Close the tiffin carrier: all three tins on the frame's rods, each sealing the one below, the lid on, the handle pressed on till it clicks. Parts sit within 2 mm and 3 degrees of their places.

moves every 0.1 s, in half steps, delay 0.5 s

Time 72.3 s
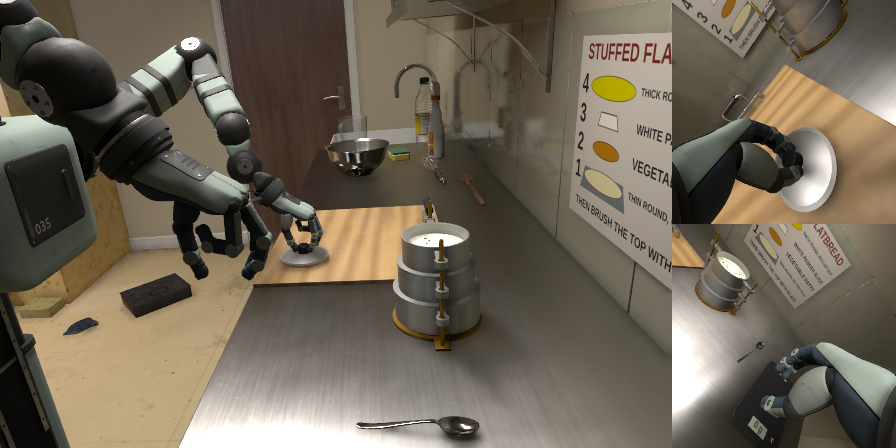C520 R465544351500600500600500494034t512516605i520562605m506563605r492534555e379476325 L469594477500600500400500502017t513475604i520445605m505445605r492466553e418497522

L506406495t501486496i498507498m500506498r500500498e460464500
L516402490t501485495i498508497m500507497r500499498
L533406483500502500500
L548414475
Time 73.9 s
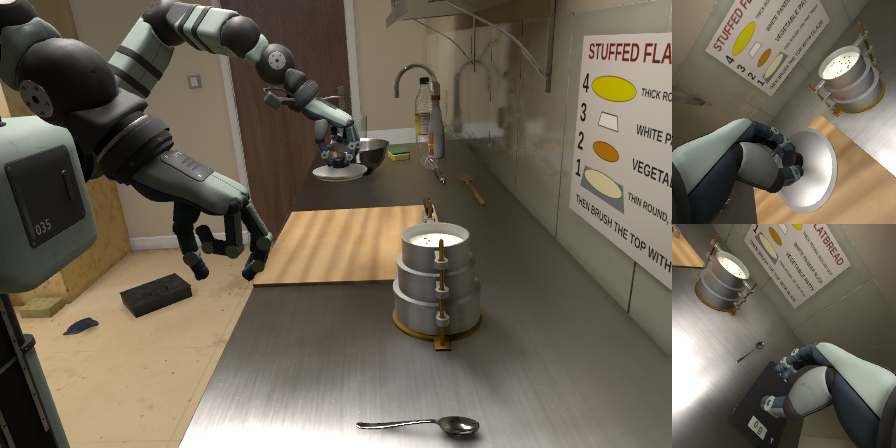C520 R465544351500600500600500494034t512516605i520562605m506563605r492534555e379476325 L493547465500600500400500507017t513475604i520446605m506446605r492465547e413479505

hold
L497500503
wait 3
B502497499
B507488498
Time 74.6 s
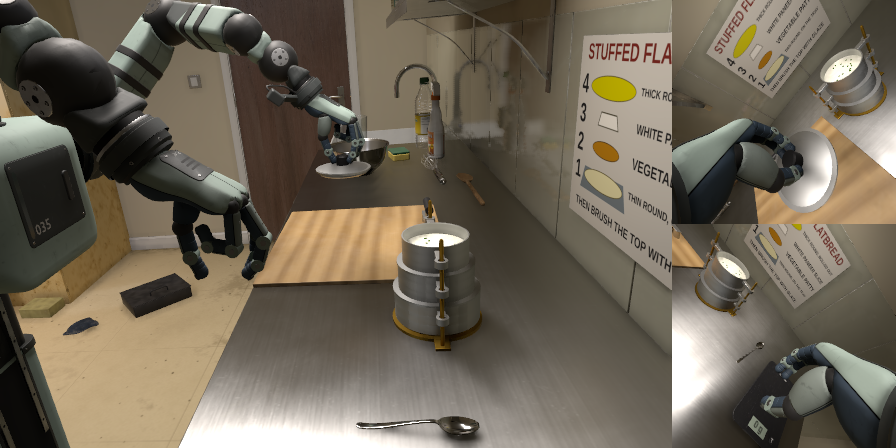C520 R465544351500600500600500494034t512516605i520562605m506563605r492534555e379476325 L494547465500600500400500507017t513475604i520446605m506446605r492465547e413479505

B515475496
B523463494
B529455493
B531450492
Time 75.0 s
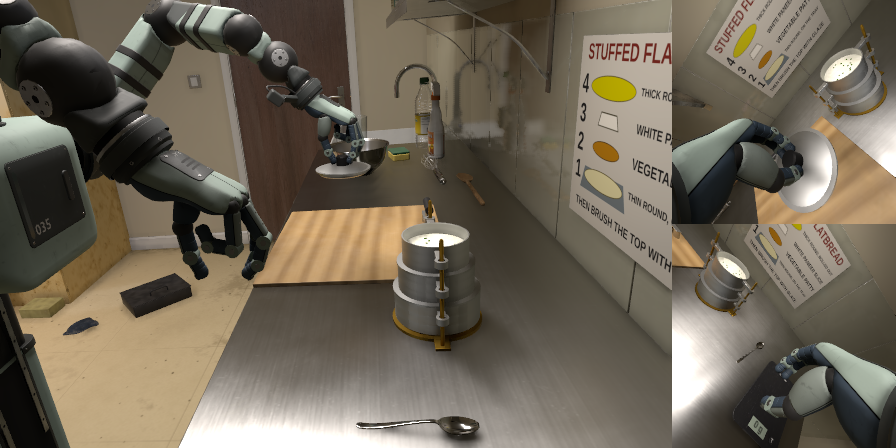C520 R464544351500600500600500494034t512516605i520562605m506563605r492534555e379476324 L494547465500600499400500507017t513475604i520446605m506446605r492465547e413479505

B531450492
L493496508500500500500 B528454493
B524462494
L493496510 B517472495
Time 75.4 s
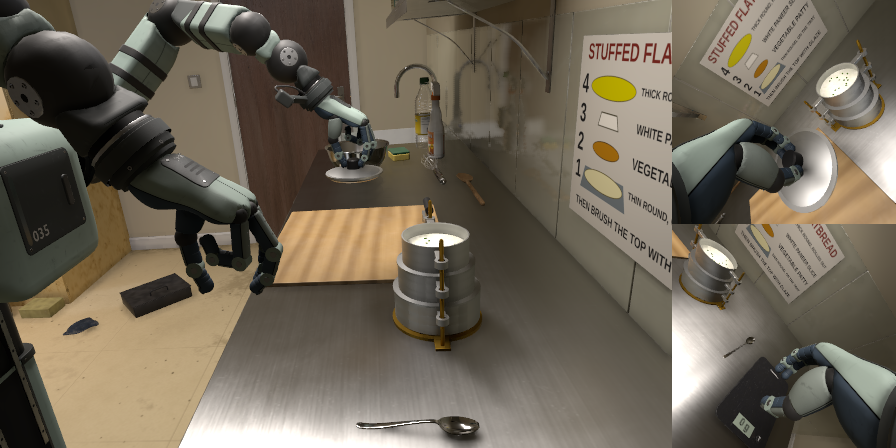C520 R471544335500600500600500493034t512516605i520562605m506563605r492534555e385476309 L502547449500600499400500508017t513475604i520446605m506446605r492465547e423479489

B509485497
hold
hold
hold
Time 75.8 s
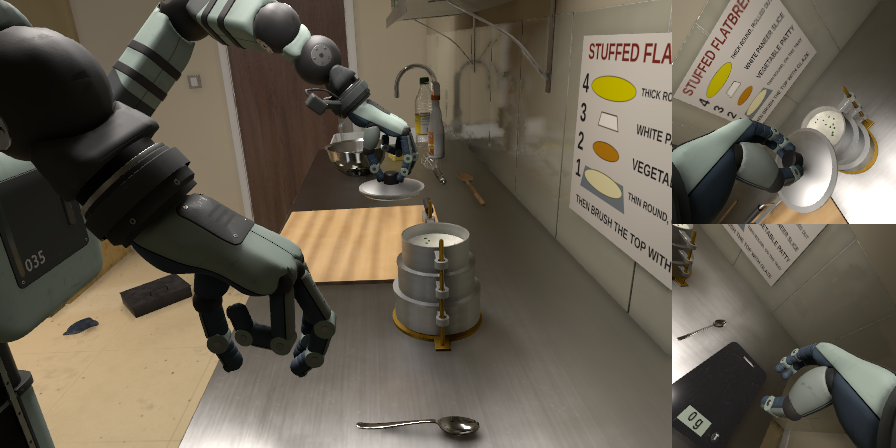C520 R481545311500600501600500491034t512516605i520562605m506563605r492534555e393476289 L514547424500600500401500511017t513475604i520446605m506446605r492465547e434479468

hold
hold
hold
hold
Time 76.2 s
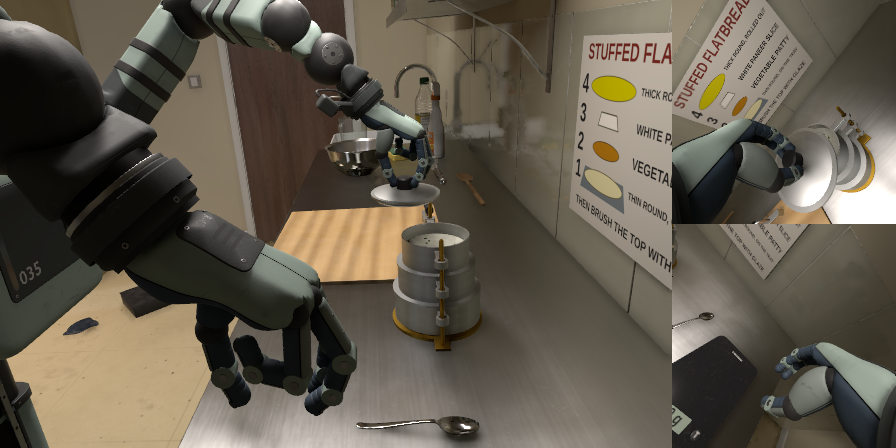C520 R481544307500600500600500490034t512516605i520562605m506563605r492534555e394475285 L515547420500600500401500511017t513475604i520446605m506446605r492465547e436479464

hold
hold
hold
L520500490500502500500
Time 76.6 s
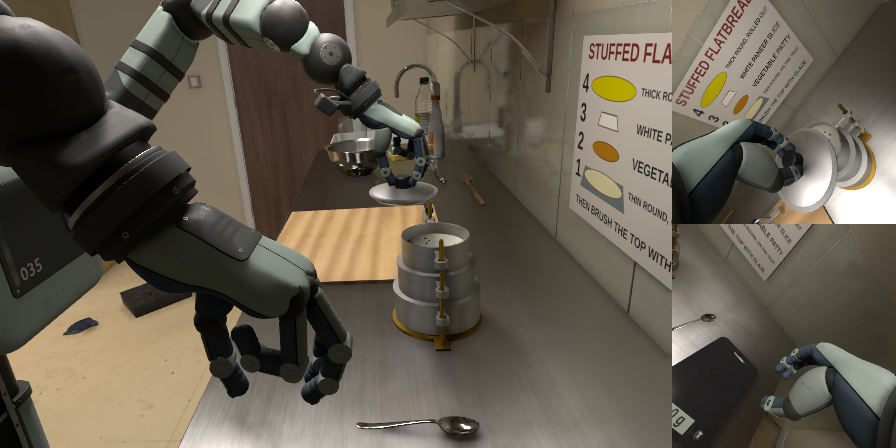C520 R482544307500600500600500490034t512516605i520562605m506563605r492534555e395476285 L516547420500600500401500511017t513475604i520446605m506446605r492465547e437479464

L541502475
L548516473500502500500
L541528477500502500500
L523534488
